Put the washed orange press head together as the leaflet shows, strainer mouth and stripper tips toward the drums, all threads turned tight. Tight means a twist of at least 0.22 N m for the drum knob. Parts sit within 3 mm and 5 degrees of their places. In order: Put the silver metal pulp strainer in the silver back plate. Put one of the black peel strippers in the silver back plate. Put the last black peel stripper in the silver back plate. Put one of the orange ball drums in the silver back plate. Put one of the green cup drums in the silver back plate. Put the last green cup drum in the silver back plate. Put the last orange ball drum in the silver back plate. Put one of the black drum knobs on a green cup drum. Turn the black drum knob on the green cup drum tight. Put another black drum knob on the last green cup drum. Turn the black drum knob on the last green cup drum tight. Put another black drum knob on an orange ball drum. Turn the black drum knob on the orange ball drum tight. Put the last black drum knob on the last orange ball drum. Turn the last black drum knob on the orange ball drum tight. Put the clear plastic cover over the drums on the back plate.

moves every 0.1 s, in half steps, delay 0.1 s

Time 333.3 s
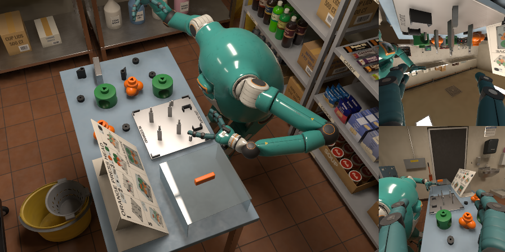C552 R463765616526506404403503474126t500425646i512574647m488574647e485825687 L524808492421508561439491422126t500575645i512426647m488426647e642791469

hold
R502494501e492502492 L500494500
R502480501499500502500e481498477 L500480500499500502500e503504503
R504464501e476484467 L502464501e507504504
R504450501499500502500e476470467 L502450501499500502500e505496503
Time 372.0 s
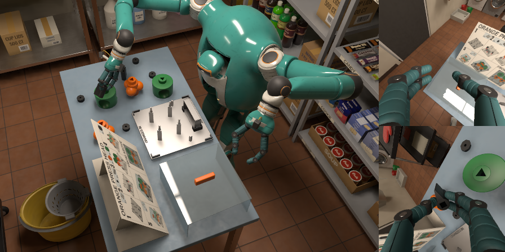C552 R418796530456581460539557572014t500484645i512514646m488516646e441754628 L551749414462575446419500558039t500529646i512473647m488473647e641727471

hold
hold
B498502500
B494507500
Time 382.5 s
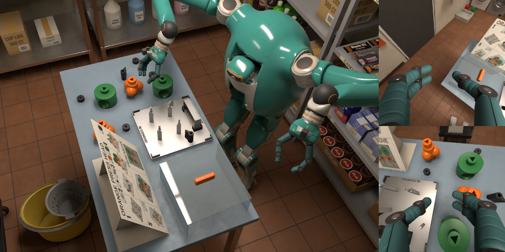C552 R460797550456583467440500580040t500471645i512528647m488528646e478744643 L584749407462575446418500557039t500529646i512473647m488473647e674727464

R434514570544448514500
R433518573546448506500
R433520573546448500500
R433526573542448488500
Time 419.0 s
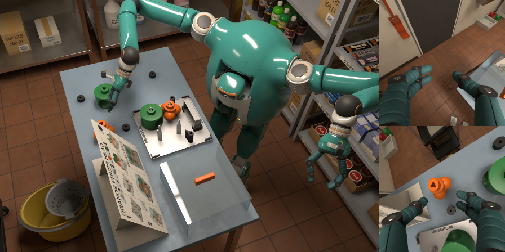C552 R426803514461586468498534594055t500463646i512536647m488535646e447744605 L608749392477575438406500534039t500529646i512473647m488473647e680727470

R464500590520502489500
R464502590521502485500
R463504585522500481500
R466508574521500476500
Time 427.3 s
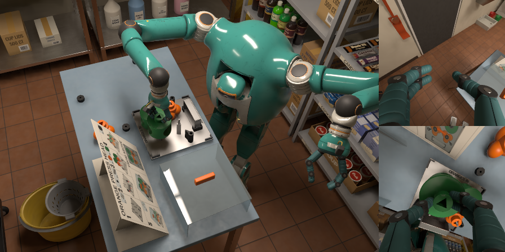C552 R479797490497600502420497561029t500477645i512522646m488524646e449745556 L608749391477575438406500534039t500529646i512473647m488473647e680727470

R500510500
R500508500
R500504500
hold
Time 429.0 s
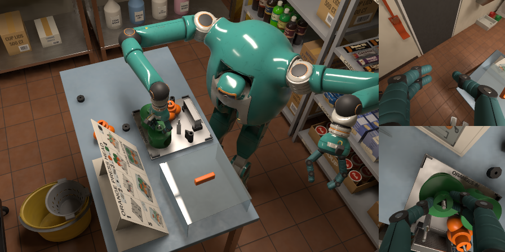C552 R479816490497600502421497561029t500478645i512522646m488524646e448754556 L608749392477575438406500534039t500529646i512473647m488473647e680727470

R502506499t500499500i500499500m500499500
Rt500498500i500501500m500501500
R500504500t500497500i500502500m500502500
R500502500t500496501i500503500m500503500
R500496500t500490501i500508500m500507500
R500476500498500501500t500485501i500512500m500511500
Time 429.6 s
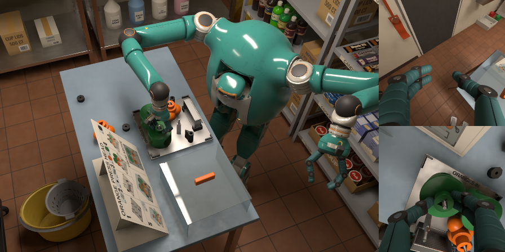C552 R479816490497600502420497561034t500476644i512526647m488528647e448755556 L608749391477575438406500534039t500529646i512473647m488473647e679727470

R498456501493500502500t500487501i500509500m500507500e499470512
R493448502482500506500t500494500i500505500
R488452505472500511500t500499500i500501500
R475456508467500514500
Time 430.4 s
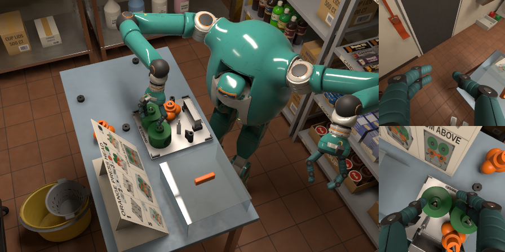C552 R469800491483594472420503560057t500462645i512536647m488536647e444746574 L608749391477575438406500534039t500529646i512473647m488473647e680727470

R396502512492502514500
R394510511501502511500
R394514510507502506500
R395518508516502496500
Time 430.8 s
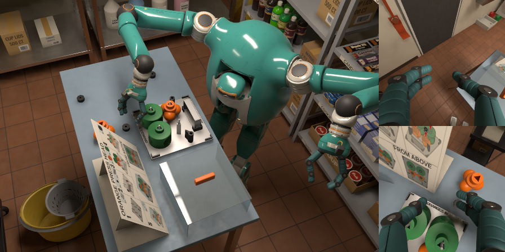C552 R447799494472590466421498561057t500462645i512536647m488536647e444746586 L608749392477575438406500534039t500529646i512473647m488473647e680727470

R399522509524502488500e499502479
R414522506525500482500
R431520503526500478500
R448520501525500476500
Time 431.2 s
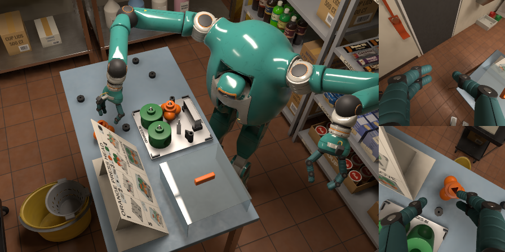C552 R425804496479596480421496561057t500462645i512536647m488536647e443748582 L608749391477575438406500534039t500529646i512473647m488473647e680727470

R461522500523500477500
R473520501520500480500
R485516500514500485500
R494510500
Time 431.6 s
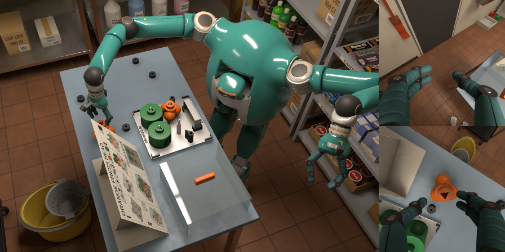C552 R417809497497600497420500560057t500462645i512536647m488536647e445751569 L608749391477575438406500534039t500529646i512473647m488473647e680727470

R498504499502502499500
hold
R500500500500500500500
hold
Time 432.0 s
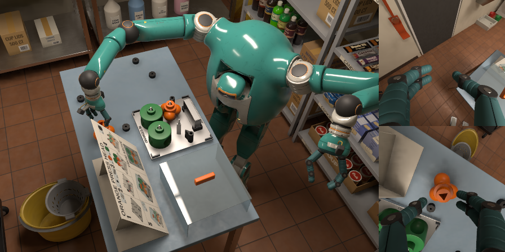C552 R416810497501600500420501561057t500462645i512536647m488536647e445752566 L608749391477575438406500534039t500529646i512473647m488473647e680727470

R499504502
R501520504
R500538506
R498544506
R499536502
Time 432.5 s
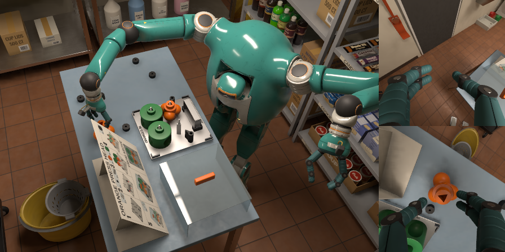C552 R416814498500600500420501560057t500462645i512536647m488536647e445754567 L608749391477575438406500534039t500529646i512473647m488473647e680727470

R500520500
hold
hold
hold
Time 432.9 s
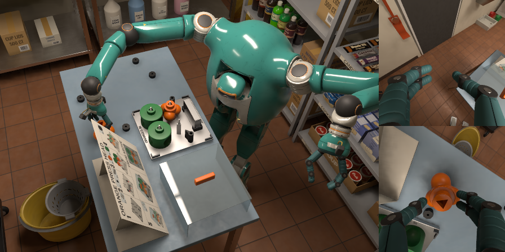C552 R416819498500600500420501560057t500462645i512536647m488536647e445756567 L608749391477575438406500534039t500529646i512473647m488473647e680727470

R500500500t500508500i500491500m500491500
Rt500512500i500488500m500488500
Rt500512500i500488500m500488500
Rt500503499i500497499m500497499
Rt500512496i500490497m500490497
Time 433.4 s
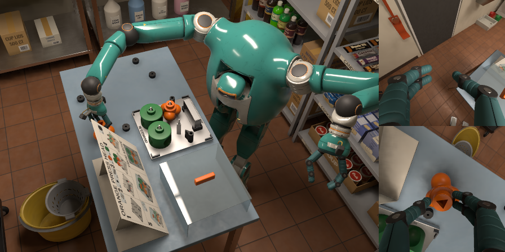C552 R416819498500600500420501560037t500472646i512526647m488526647e445756567 L608749391477575438406500534039t500529646i512473647m488473647e680727470

Rt500505499i500496499m500496499
Rt500515496i500488497m500487497
Rt500525490i500481494m500480493
R502488501497500505500t500528487i500478492m500477491
R508468500491498512500t500528488m500478492
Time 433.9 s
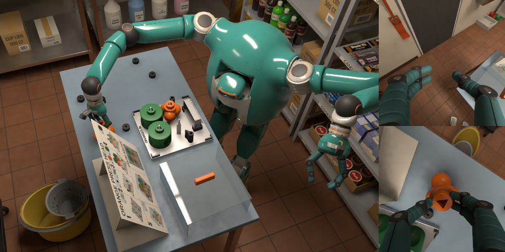C552 R416819498500600500420500560029t500476645i512522646m488523646e445756567 L608749391477575438406500534039t500529646i512473647m488473647e680727470

R520454501484496521500t500526489i500480493
R538456504476496529500m500479493
R552460505471494534500t500525490
R569458506469492533500t500524490i500481493
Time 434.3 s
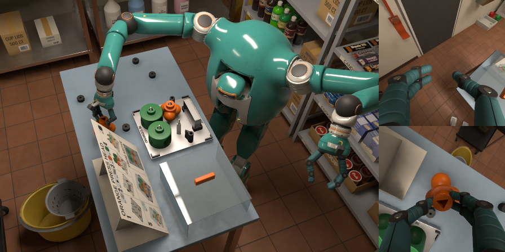C552 R421810498482597485419494559029t500477644i512522646m488523646e443751578 L608749391477575438406500534039t500529646i512473647m488473647e680727470

R590450505467488533500m500480493
R604446505470484527500
R611444504479482517500t500523491i500481494
R611446502490482506500
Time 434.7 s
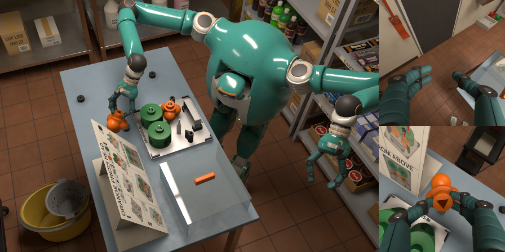C552 R441799499464585462416488553029t500477644i512522646m488523646e444746592 L608749392477575438406500534039t500529646i512473647m488473647e680727470

R609448502501480498500e505472483
R612450500511480490500e504468462
R612452500521480483500
R612458500531482477500t500522492i500482494m500481494
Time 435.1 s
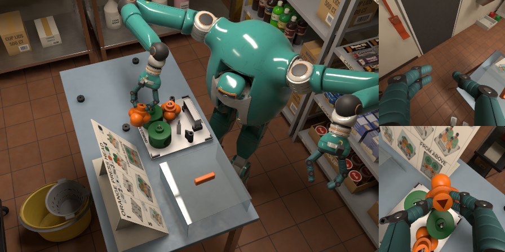C552 R465788499471587459409489541029t500477644i512522646m488523646e445740590 L608749392477575438406500534039t500529646i512473647m488473647e680727470

R612458498535482476500i500483494m500482494
R613472496539484477500t500521492
R610492498541486478500
R589514499540488482500t500520492i500484494m500483494
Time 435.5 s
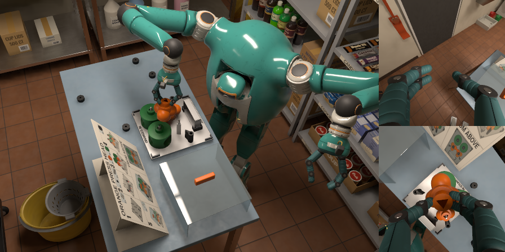C552 R489782499491598481404496527029t500476645i512522646m488523646e447735571 L608749392478575438406500534039t500529646i512473647m488473647e680727470

R552534497532492488500e518510432
R523536498520494493500m500484495
R508518500
R501502502
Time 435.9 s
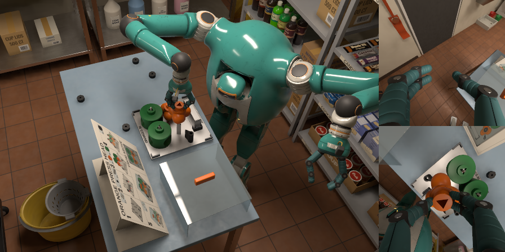C552 R500788499499600501402499521029t500476645i512522646m488523646e451736555 L608749391478575438406500534039t500529646i512473647m488473647e680727470

hold
hold
R500502500
R500506500
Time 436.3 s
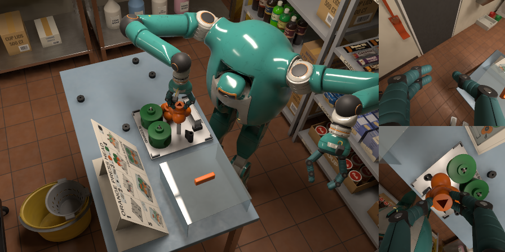C552 R500788499499600500402499521029t500476645i512522646m488523646e451737555 L608749391477575438406500534039t500529646i512473647m488473647e680727470

R499508502
R499508502
R499508502
R502510501
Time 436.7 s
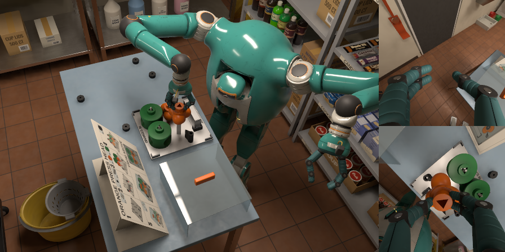C552 R500790499499600500402499521029t500476645i512522646m488523646e451738555 L608749391477575438406500534039t500529646i512473647m488473647e680727470

R502510501
R500510500
R500510500
R500510500
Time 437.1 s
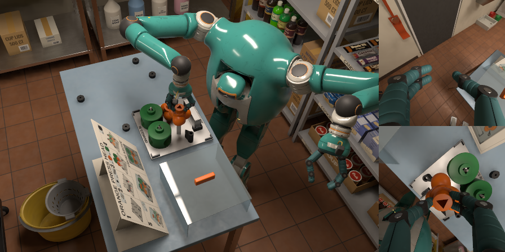C552 R500793499499600500402499521029t500476645i512522646m488523646e451739555 L608749391477575438406500534039t500529646i512473647m488473647e680727470

R500508500
R500508500
R500508500
R500510500
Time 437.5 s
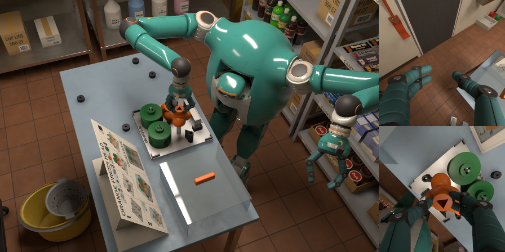C552 R500795499499600500402499521029t500476645i512522646m488523646e450740555 L608749391477575438406500534039t500529646i512473647m488473647e680727470

R502510501
R502510501
R500508500
R500508500
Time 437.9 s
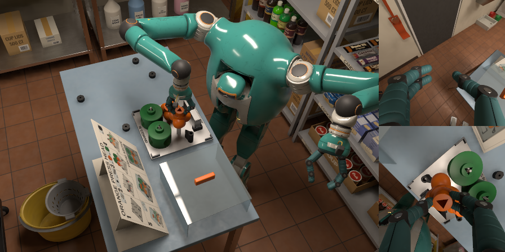C552 R500797499499600500402499522029t500476645i512522646m488523646e450741555 L608749391477575438406500534039t500529646i512473647m488473647e680727470

R500508500
R500510500
R500508500
hold
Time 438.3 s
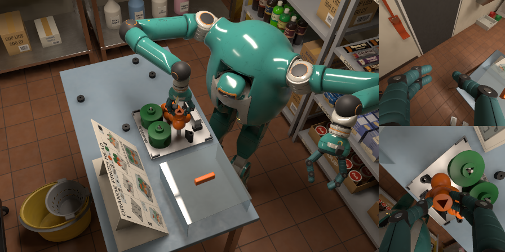C552 R500799499499600500402499521029t500476645i512522646m488523646e450743555 L608749391477575438406500534039t500529646i512473647m488473647e680727470

hold
hold
R502518501
R502538501
R502548501
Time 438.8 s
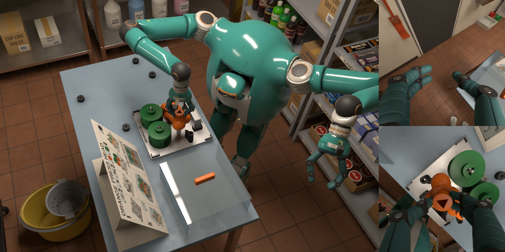C552 R500801499499600500402499521029t500476645i512522646m488523646e450744554 L608749391477575438406500534039t500529646i512473647m488473647e680727470

R500548500
R500544500
R502536501
R502526501
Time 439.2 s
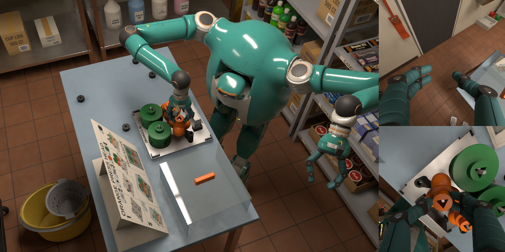C552 R500812500499600501402499522029t500476645i512522646m488523646e449750554 L608749391477575438406500534039t500529646i512473647m488473647e680727470

R502518501
hold
hold
R501502498t500515495i500487496m500487496
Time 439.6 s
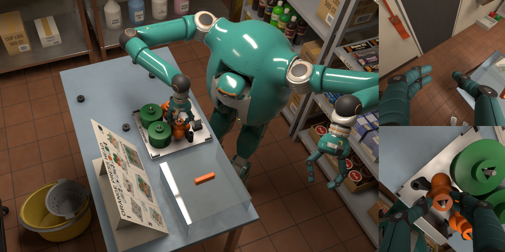C552 R500816500499600500402499522029t500477645i512522646m488523646e449752553 L608749392477575438406500534039t500529646i512473647m488473647e680727470

R501504498t500505499i500495499m500495499
Rt500499500i500501500m500501500
R500500500t500498500i500502500m500502500
Rt500497500i500503500m500503500
R500492500t500496500i500504500m500503500
R500470500t500492500i500508500m500507500e502476501
R498446499e502462507
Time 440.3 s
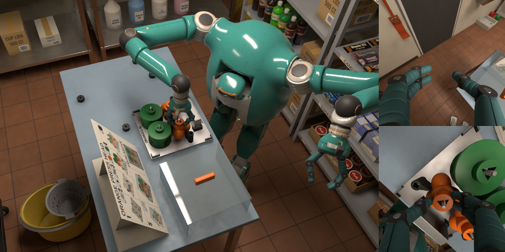C552 R500815499499600500402499521036t500473645i512526646m488527647e449752553 L608749391477575438406500534039t500529646i512473647m488473647e680727470

R493424504493500502500m500504500e498454522
R479412511486502505500t500498501e493450544
R450430524484502506500e483460574
R423456534481500508500
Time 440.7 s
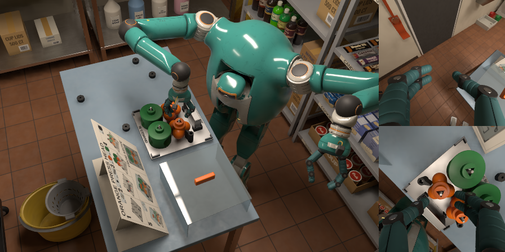C552 R498800500498600495402499522049t500467645i512533646m488533647e449743558 L608749391477575438406500534039t500529646i512473647m488473647e680727470

R409482540483500510500
R404496541486502513500
R404508541488502515500
R406514542489502518500
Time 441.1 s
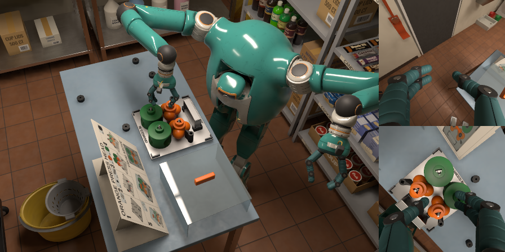C552 R479794508490598482403494523050t500466646i512533646m488533647e445740581 L608749392477575438406500534039t500529646i512473647m488473647e680727470

R406518542489502520500
R407522540491502520500
R409524540492502521500
R409526540492502521500
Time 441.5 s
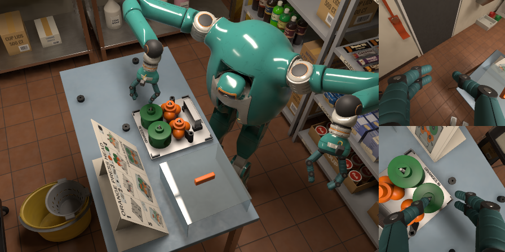C552 R458798517476594475405483525049t500466646i512533646m488533647e447740602 L608749392477575438406500534039t500529646i512473647m488473647e680727470

R409526540494504523500
R409528540496504524500
R409528538498504522500
R407530538502504517500
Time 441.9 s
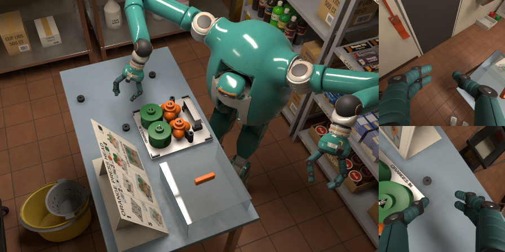C552 R438804526461588472410468528049t500466646i512533646m488533647e451740615 L608749392477575438406500534039t500529646i512473647m488473647e680727470

R407530538506504508500
R407530538510504501500
R405532539514504493500e497502495
R405534537516502486500
